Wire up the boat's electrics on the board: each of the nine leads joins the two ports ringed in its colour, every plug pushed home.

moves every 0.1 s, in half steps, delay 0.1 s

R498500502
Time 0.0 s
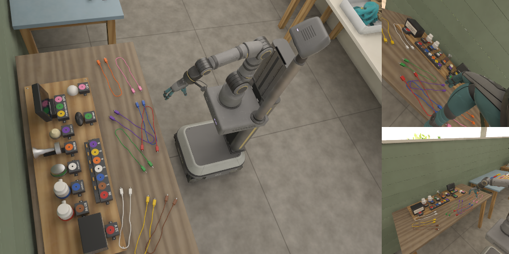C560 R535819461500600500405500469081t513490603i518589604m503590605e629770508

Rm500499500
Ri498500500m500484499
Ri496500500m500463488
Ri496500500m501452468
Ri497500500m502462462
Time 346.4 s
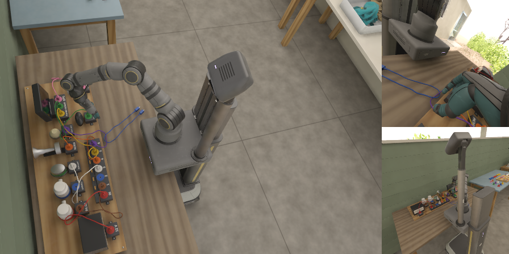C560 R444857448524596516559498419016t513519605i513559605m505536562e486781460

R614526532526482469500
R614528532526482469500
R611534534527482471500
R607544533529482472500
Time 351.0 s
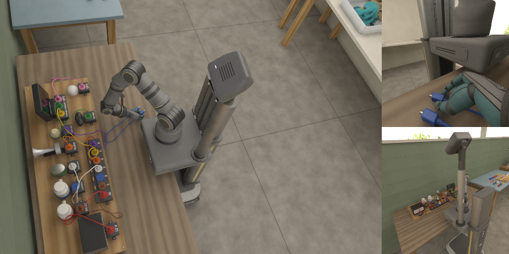C560 R495887472543569559579502439007t512526605i513554605m505537563e484785463

Ri500495500
Rt501503499i501497499m500500499
Rt501509497i502491497m500500498
Rt502515494i503485494m500500497
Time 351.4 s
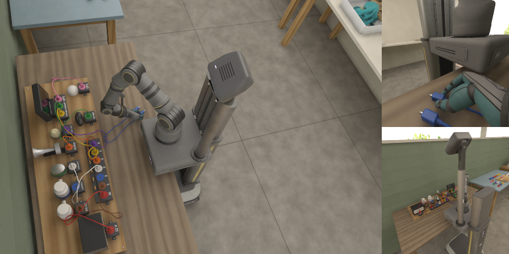C560 R495887472543569559579502439004t513528605i513552605m505537562e484785463

Rt502517494i503484494
R500494500i502484494m500500497
R498480500498500498500m500500497
R500456500493502503500
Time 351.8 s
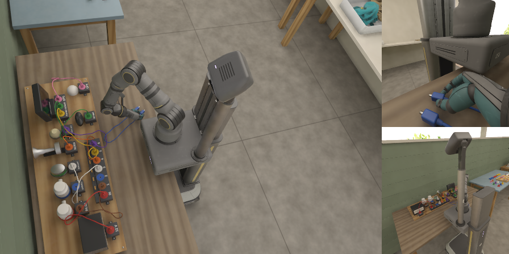C560 R495886472543569559579502439002t513529604i514551605m505537559e484785463

R500424502483506511500m500500497
R501404504476510517500
R502400502473512520500
R502418502476510515500m500500498
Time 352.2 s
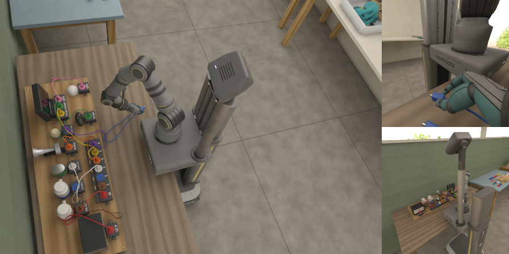C560 R495873472540578549577501436002t513529604i513551605m505537556e494774461

R502452500486506509500
hold
Rm500501498
hold
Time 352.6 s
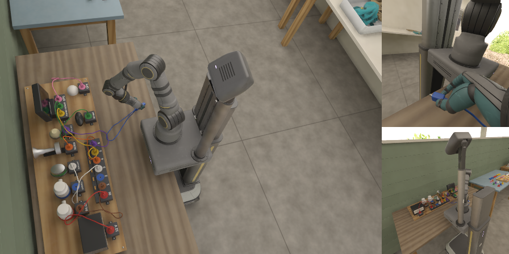C560 R495865472536584540574500433003t513529604i513551605m505537554e504766458

hold
B499503500
B496512500
B491526500
B486540500
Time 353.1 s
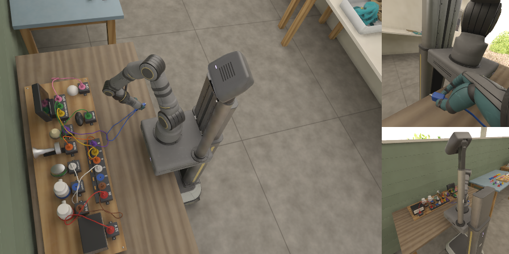C560 R496865471537584540574500433003t513529604i513551605m505538553e505766456

R503498495 B482549500
B481553501
B481553501
B483549500
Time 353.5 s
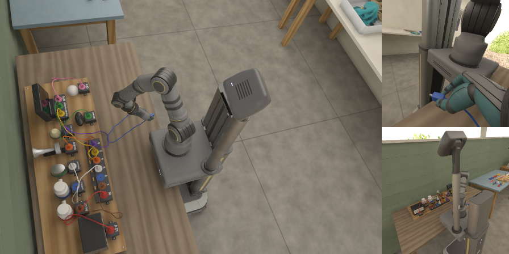C560 R512865451537584541574500433003t513529604i513551605m505538553e522766435

B486540500
B491527500
B496512500
hold
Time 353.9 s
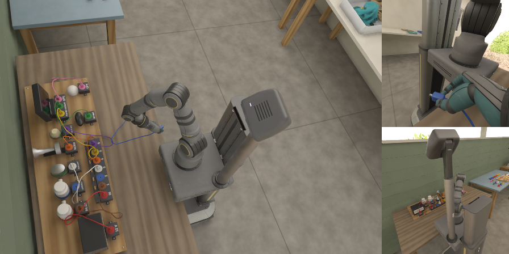C560 R522865439536584541574500433003t513529604i513551605m505538553e530766425

hold
hold
hold
hold
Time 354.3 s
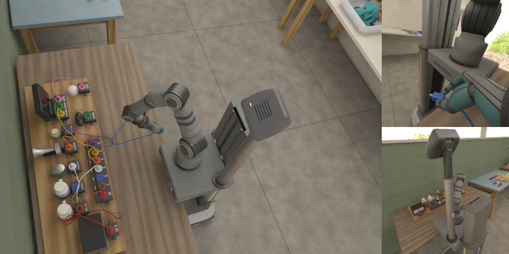C560 R522865439537584541574500433003t513529604i513551605m505538553e530766425

hold
R483496484498502501500
R464492467492504506500
R441484445482510516500
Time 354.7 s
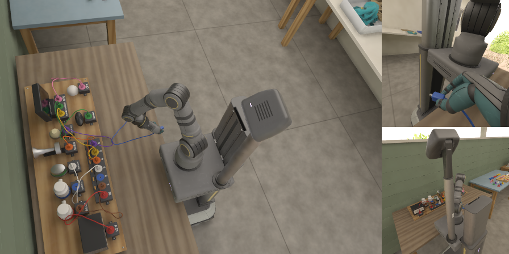C560 R520864437536584540574500433003t513529604i513551605m505538553e529766424

R426480430471514528500
R418478421465518537500
R414478419464520541500
R414478419464522541500
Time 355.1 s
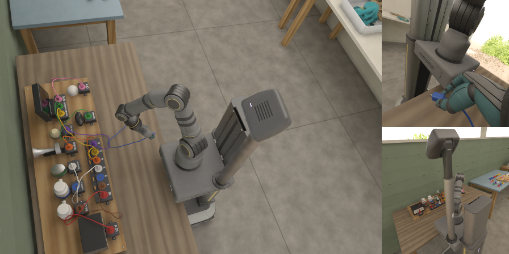C560 R506861424523595521568500426003t513529604i513551605m505538553e532764422

R415478417466522541500
R415478417467520544500
R415480417467520546500
R415482417469520546500
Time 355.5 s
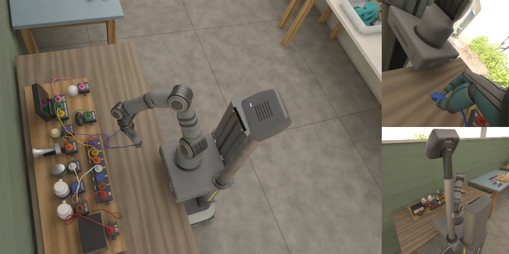C560 R492858410502600502559500419003t513529604i513551605m505538553e534763421

R415482417471520547500
R415484415473522547500
R415490415474522549500
R417506415476522550500e489516528
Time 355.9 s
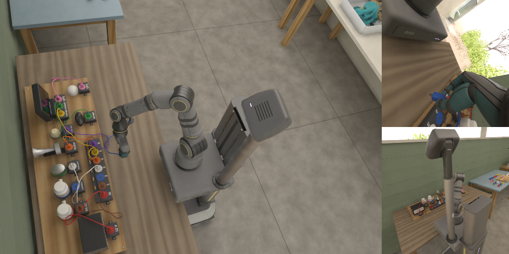C560 R475855393472595485548500412003t513529604i513551605m505538553e535762420

R420526420478520550500e476538566
R437556436481518545500e464578613
R455574455485516538500e463620641
R472568471490510524500e471618616
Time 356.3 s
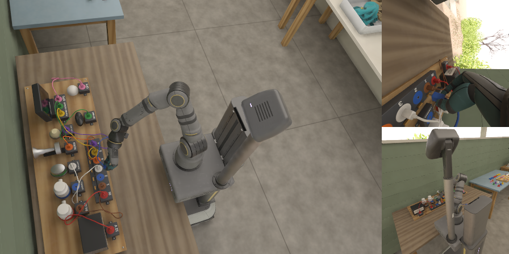C560 R459861377441578478536500407003t513529604i513551605m505538553e529774437

R483548484e478588571
R492528492e487544530
Re493518511
hold
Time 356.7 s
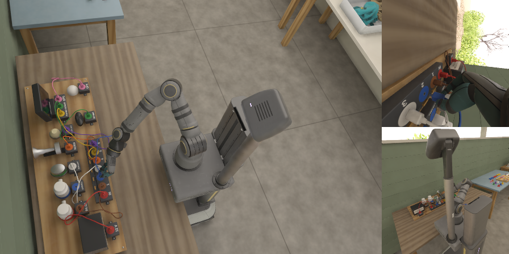C560 R456869375434572477533500406003t513529604i513551605m505538553e526785446

hold
hold
R500502500
R498508501
R498512501
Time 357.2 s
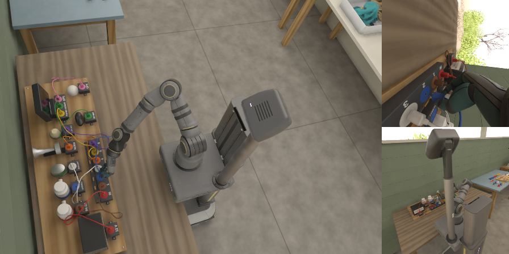C560 R456869375434572477533500405003t513529604i513551605m505538553e526786446

R498512501
R498512500
R498512500e497520512
R500512500500500498500
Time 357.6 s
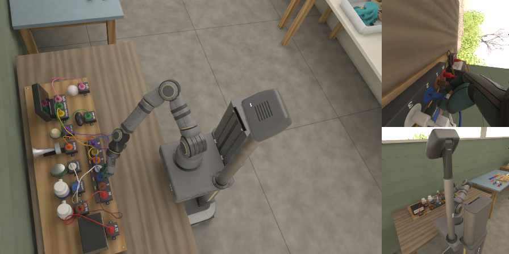C560 R456872375434572477533500406003t513529604i513551605m505538553e525787447

R498508501504500484500
R496506499509500471500e474462451
R494504499513500462500
R494502499516502458500e465458428
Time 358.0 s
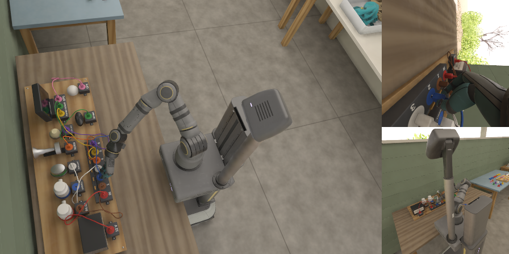C560 R456873375445581480533499406003t511529604i513551605m505538553e521784441

R494502499516502458500
R492502498516500458500
R492500498516500458500
R494500499515500460500
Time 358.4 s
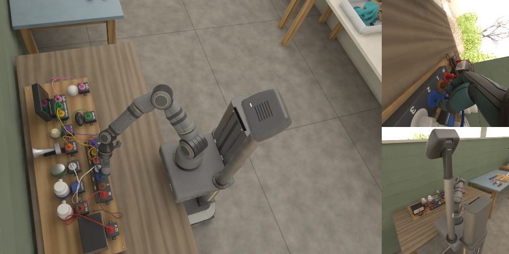C560 R456873375468594489532500405003t512529604i513551605m505538553e515779429

R496502499511500472500
hold
R501502502
hold
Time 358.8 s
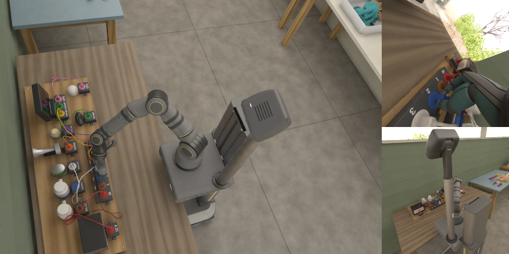C560 R455873375480598493532500405003t511529604i513551605m505538553e512780424

hold
R502508500t505524489i505476489
R500512500t506529486i506472486
R501516504497500497500t506529485i506471485
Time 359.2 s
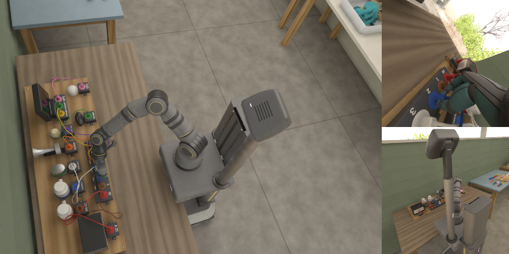C560 R455874375480598493532500405002t510530604i513551605m505538553e511780424

R503518507493500496500
R503520505497500497500
R504522501502500499500
R501518502499500498500
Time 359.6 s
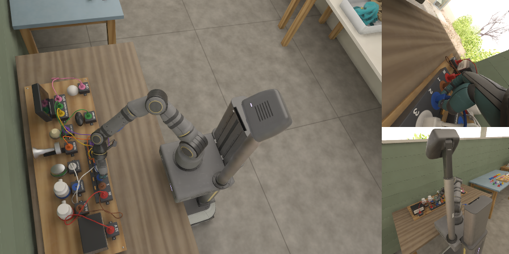C560 R456875375481598490532497405001t508531603i513551605m505538552e511782426

R499518504491500496500
R498518501497500497500
R499518498506500499500
R502518499512500503500
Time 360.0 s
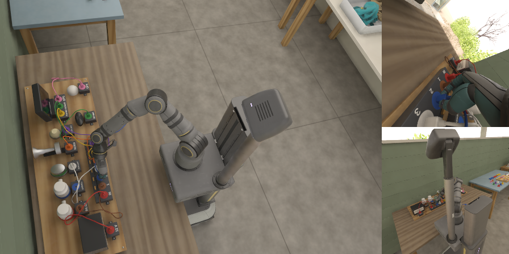C560 R456875375481597488532495405001t507531603i513551605m505538552e510783427

R504518499
R502510500
R500504500
hold
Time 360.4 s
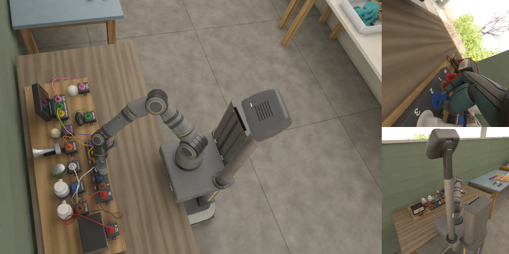C560 R456875375479598492532499405001t506531603i513551605m505538552e511781426

R500504500
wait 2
R500502500t509525489i505474487
R498498500t507511496i502487495m500500503
R500490500t506495501i500502500m500498506
R503476503502498499500t505489501i499508500m500499508
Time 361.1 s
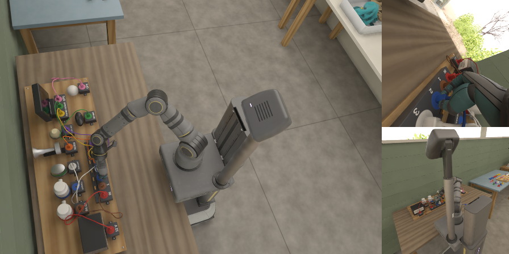C560 R456875375480598492532499405002t508530603i513551605m505538554e511781425

R511440507504496493500t506488501i500509500m500499508
R517408516505492487500t503490501i500508500
R521402542509486478500t501496500i500503500
R525420569513480470500
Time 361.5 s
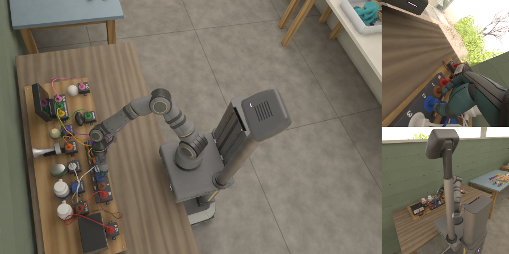C560 R458863377485599494535500406017t514518604i513560605m505536563e515776423

R525452596516476465500t499501500i500499500
R523480612517474463500i500499500
R522502620519476463500
R521514622520476466500
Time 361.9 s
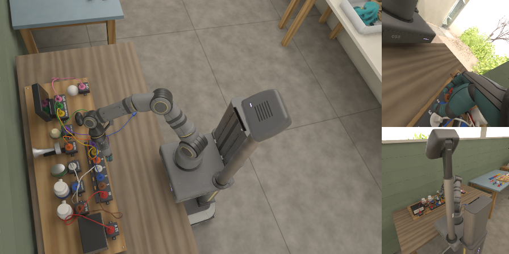C560 R463855395507600503549500413017t513519604i513560605m505536563e516775423

R522520620522476466500
R522524620524474467500
R522524618526474469500
R522524618528474469500
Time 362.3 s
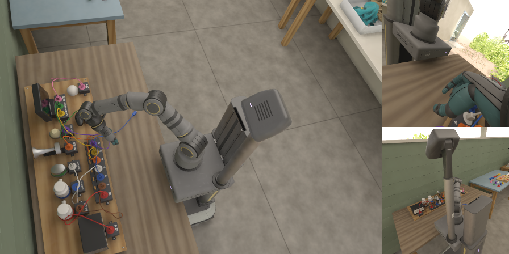C560 R468858418525595519561499421017t513519604i513560605m505536563e510783426

R522524618530476470500
R522528618529476472500
R525536615529474472500
R526544611531474474500
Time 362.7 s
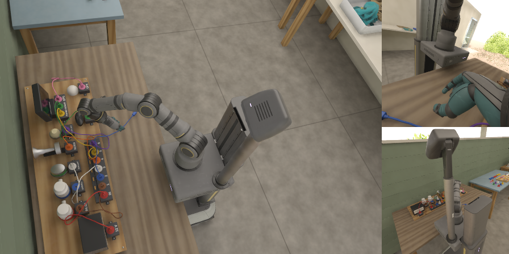C560 R472862440537584539573500431017t513519604i513560605m505536563e505791427

R525558596530476476500
R523568577527478480500
R519568550519484488500
R516560530510490494500
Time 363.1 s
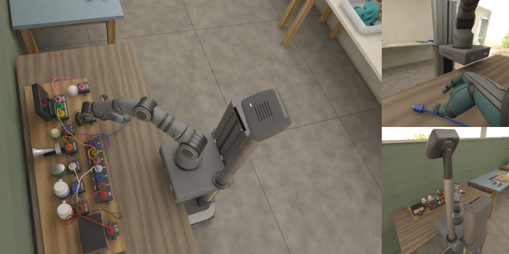C560 R477872457542570558582500442017t513519604i513560605m505536563e501801428

R509536514
hold
hold
R500500500
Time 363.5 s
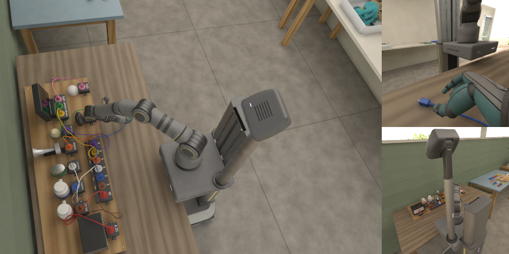C560 R479878460541568561583500444017t513519604i513560605m505536563e500806428

hold
R502502500
R512510511501498502500
R521520523501494502500
R531532536501490502500
R532540540500490502500
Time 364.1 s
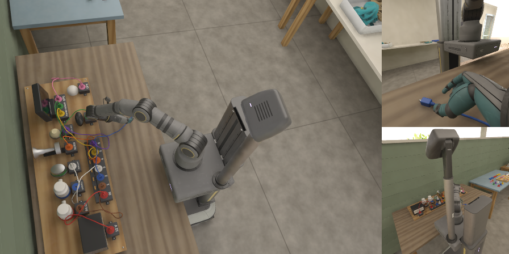C560 R481881463539568563584501446017t513519604i513560605m505536563e501805430

R525536533500492502500
R516524520
R506512510
hold
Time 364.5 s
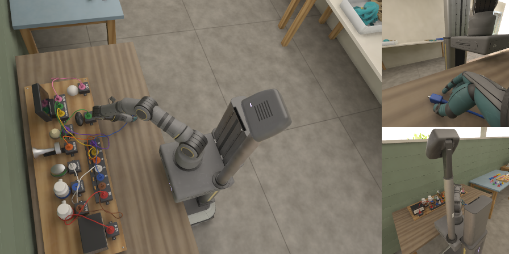C560 R485887468536568564587502450017t513519604i513560605m505536563e501806432

R500500500
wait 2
Rt500503500i500498500
Rt500505500i500496500
Ri500496500
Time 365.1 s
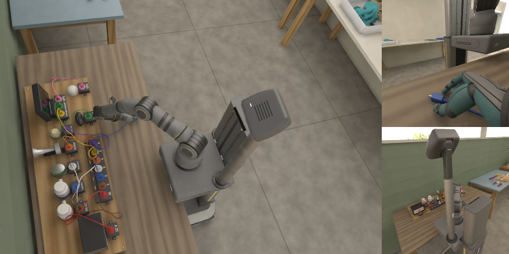C560 R486887469535568564587502450015t513520604i513559605m505536563e502806432

Rt500504500i500496500
Rt500504500i500496500
Rt500504500i500496500
Rt500504500i500495500
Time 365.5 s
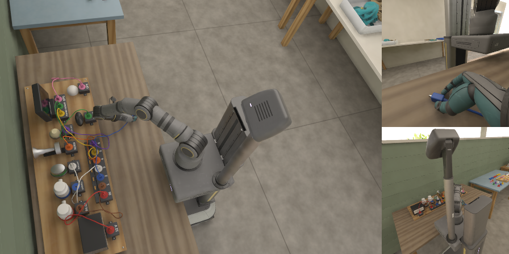C560 R485887469535568564587502450007t513526604i513554605m505536563e502806432

Rt500504500i500495500
Rt500501500i500499500
Rt500506498i501494498m500500499
Rt501512495i502488495m500500497
Rt502517494i503484494
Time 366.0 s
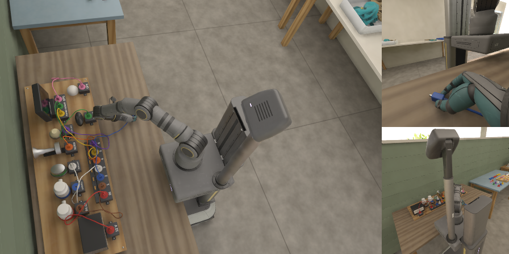C560 R485887469535568564587502450004t513527604i513551605m505536563e502806432

R500498500m500500497
R500484500m500500497
R500462500498502501500
R498426500488510509500m500500497
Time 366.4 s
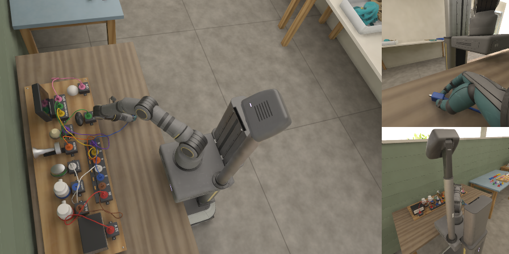C560 R485885469535568564587502450002t513529604i514551605m506536559e502806432

R498396500476520515500
R494380490469526519500
R487380476468526521500i502484494m500500497
R473392455470526524500
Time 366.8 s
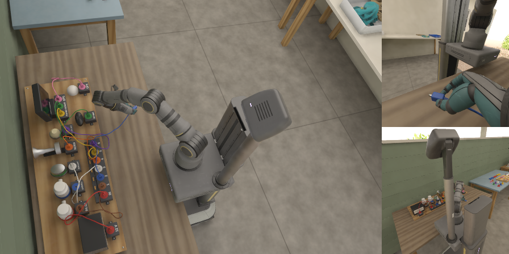C560 R485867467535580549580502440002t513529604i514551605m506536556e508794434

R464406434469526526500
R456428416471528526500
R452446407471528528500m500501499
R447460400473528529500
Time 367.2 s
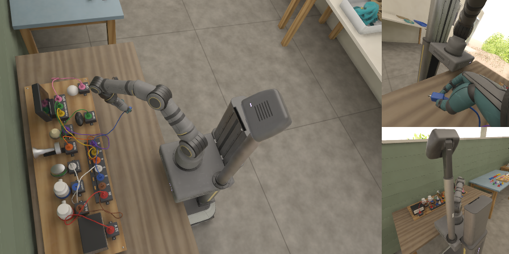C560 R478851454526593527568502427002t513529604i516551605m506536554e514784433

R446466395474526531500
R447470393474526531500
R447472393476528531500
R447476393478528534500t504515495
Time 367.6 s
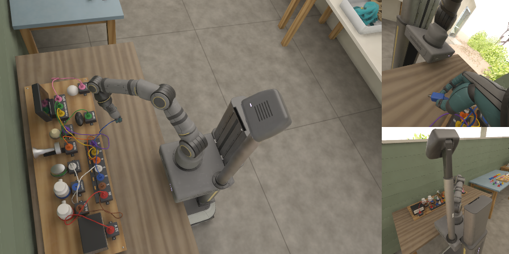C560 R467845434510599508555501416003t513529604i516551605m506537553e517778431

R447480391480528534500
R447486391481528537500
R446492389483528537500
R446498389483528537500
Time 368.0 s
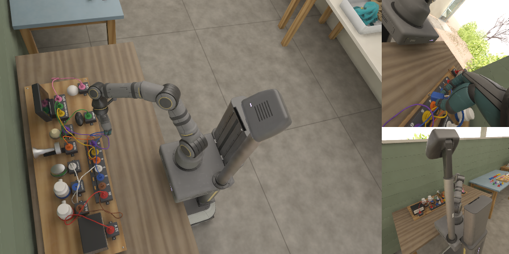C560 R456841411485599495537501407003t514529604i516551605m506537553e523770426

R446504387485526538500
R448508389487526538500
R448512387491528539500e513486487
R446514387493528539500e507492489
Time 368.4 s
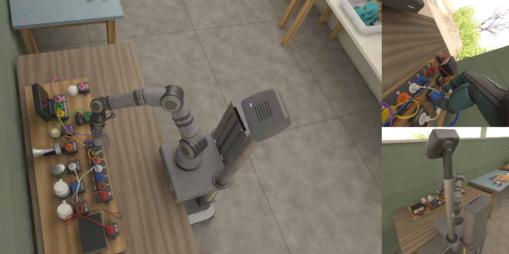C560 R446841393464593492523500403003t514529604i516551605m506537553e526767423

R446518387493528541500e494500492
R446524389494526542500
R449534392497526540500
R456556406499520531500
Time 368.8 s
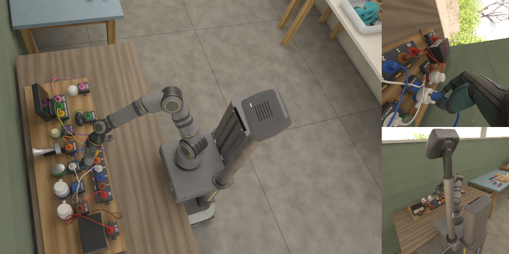C560 R434845370438579498504500400003t515529604i516551605m506537553e523768422

R466578424499514520500
R480598454
R492602480
R503586497
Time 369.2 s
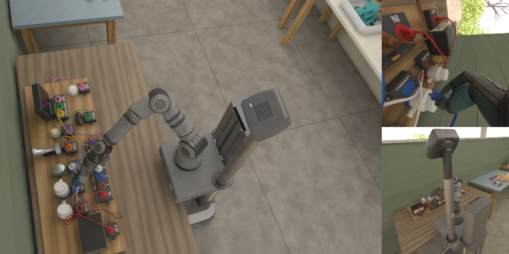C560 R429859360432573501498500400003t515528604i516551605m506537553e513779426

R508560500
R506532501
Rt499516494
hold
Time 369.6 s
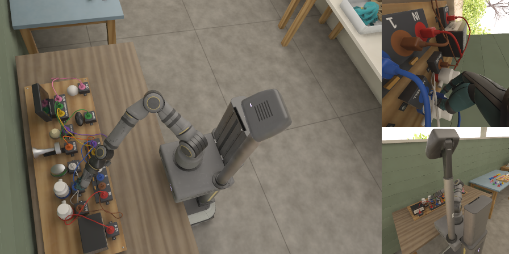C560 R430869360431573501498500400003t515528604i516551605m506537553e508791432

hold
hold
hold
R500502500
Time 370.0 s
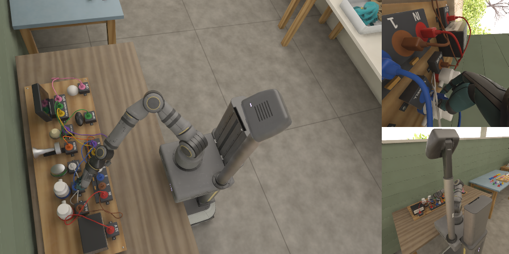C560 R430869360431573501498500400003t513529604i516551605m506537553e508791432

R498506500
R498506500
hold
R500502500
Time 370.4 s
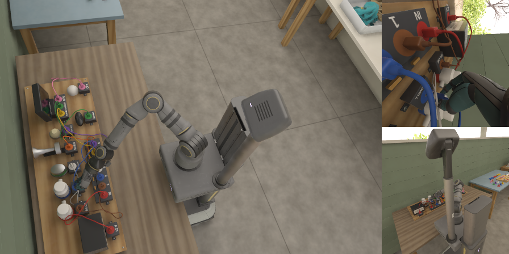C560 R430870360431573501498500400003t513529604i516551605m506537553e508792433

hold
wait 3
R498502500
R499506498
R499508498
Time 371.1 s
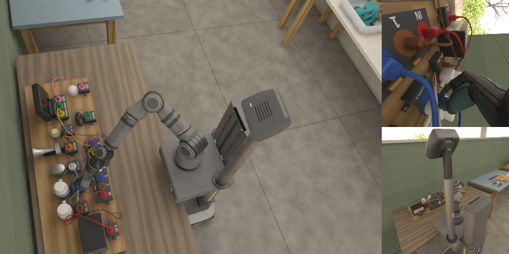C560 R430870360431573501498500400003t513529604i516551605m506537553e508792433

R500510500
R500512502
R500512502500500492500
R498508501499500477500
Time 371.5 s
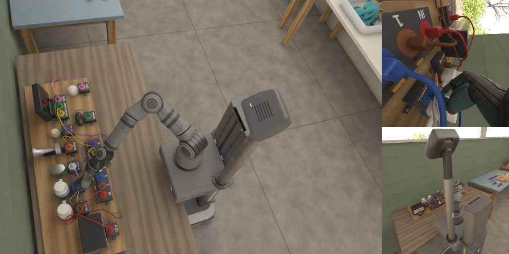C560 R430872360432573501498500400002t512529604i516551605m506537553e507794432

R496506501500500463500e492436410
R494500501499502459500
R493500503500502457500
R493500503500502457500
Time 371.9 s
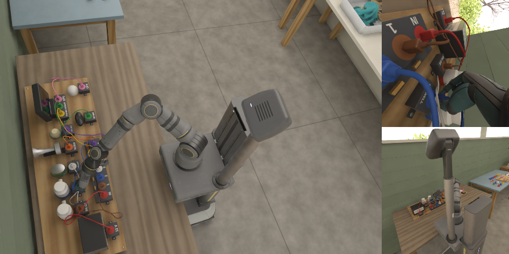C560 R430873360446584501498500400002t510530604i516551605m506537553e506785421

R493500503500500457500
R494502501500500455500
R496502501500500463500
R500502502501500478500
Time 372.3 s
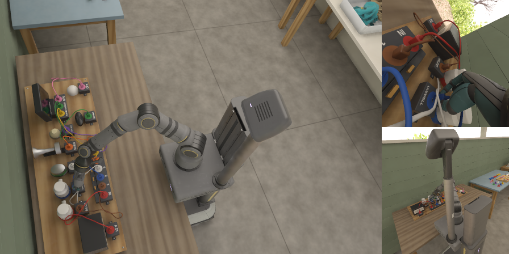C560 R430873360470595500498499400002t509530604i516551605m506537553e503784408

hold
hold
hold
R501502504492500498500t506518493i501480491
